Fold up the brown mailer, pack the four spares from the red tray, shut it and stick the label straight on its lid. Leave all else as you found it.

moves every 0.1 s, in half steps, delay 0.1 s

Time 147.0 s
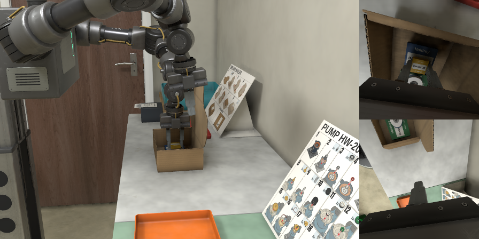C517 R506578510514599502598486513000e472488457 L492631581500600500599500513037e474532631

hold
hold
hold
hold
hold
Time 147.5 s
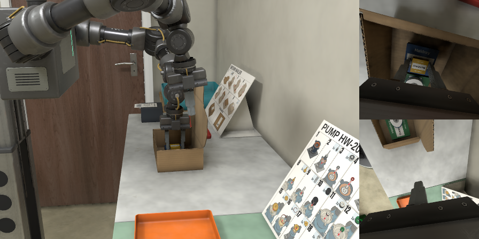C517 R506578510514599502598486513000e472488457 L492632581499600500599501513048e474533631

L497456500
L497412500
L499392499
R501500504504498501514 L496394496501500499491e501408507
R511500523524498507512 L496396487500500497500e497404494
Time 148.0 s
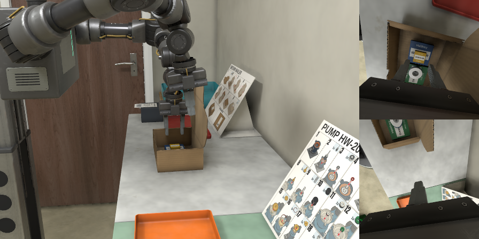C517 R506578510514599502598486513000e472488457 L491615581500600500599500513048e475523634

R523500545545498514522 L498396479501500496480e491402486
R529498554558496518500 L500398469501500493500e487406476
R530498555560496519519 L503398466501500493485e481402468
R532498556558496518500 L501400467501500493500e477406466
R530500561557496517505 L500402469501500493491
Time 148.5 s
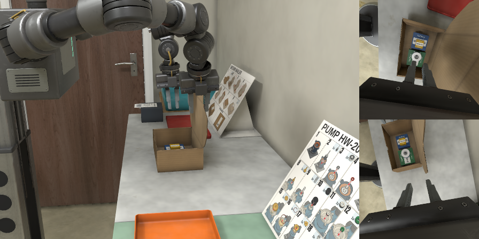C517 R512577520501592539599494512036e471499448 L491590575506600500599494513017e472497630

R525510566555498515500 L501400467501500493500e470420468
R519524572548498514492 L508400469501500493494e463416463
R506544573528498508500 L527410470501500493500e466432463
R496556575511500503484 L548420474e473454462
R492556571 L572442484500500497500
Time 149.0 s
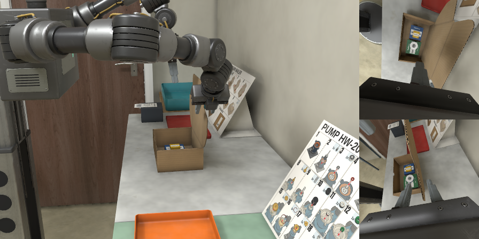C517 R517584540489568573599501514032e475518449 L495562566513599502598487513000e464476621

R492548557503500500475 L592466495
R496526530 L602492502
L598512506
R499502499 L562538505
L527554504
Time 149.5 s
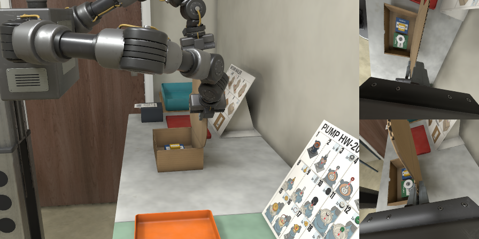C517 R516592549489567574599501514003e478525456 L518557565513599502598487513000e463478607

L506540503
L501516501
L500502500
hold
R500502500
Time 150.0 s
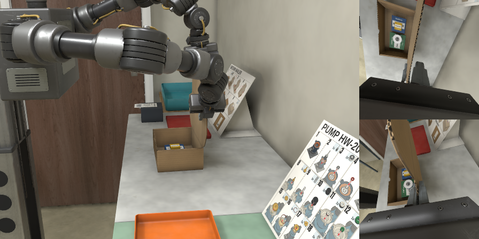C517 R516592549489567574599501513003e478525456 L520564566514599502598486513000e465483606

hold
L490500499
L470502496
L458506495
L453510493e497486523
L453518493
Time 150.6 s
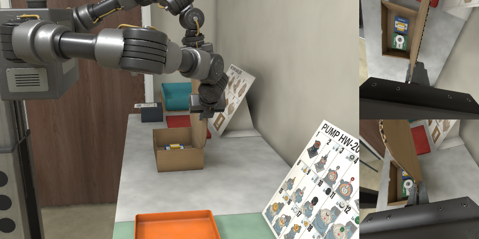C517 R516592549489567574599501514003e478525456 L516564565514599502598486513000e465482610

L456530493
L458542495
L458552495
L460560495
L462562496
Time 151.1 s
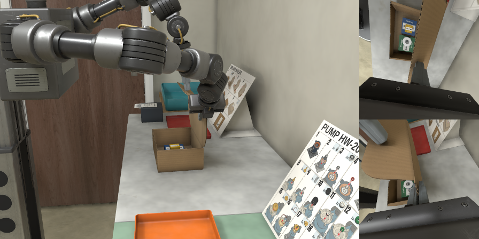C517 R516592549490567574599500514003e478525456 L503572563515599502598485513000e466483614

L472562497
L490558499
L507550501
L517542503
L521536504
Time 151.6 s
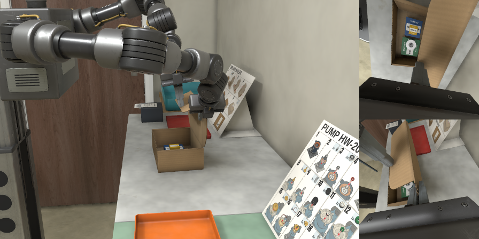C517 R516592549489567574599500514003e478525456 L499585563515599502598485513000e470492614

L524528504
L500506508501512501500e499494504
L461470517504532501500
R499502499500502500515 L439446533506548503500
R497502500500500500506 L442444544506560506500
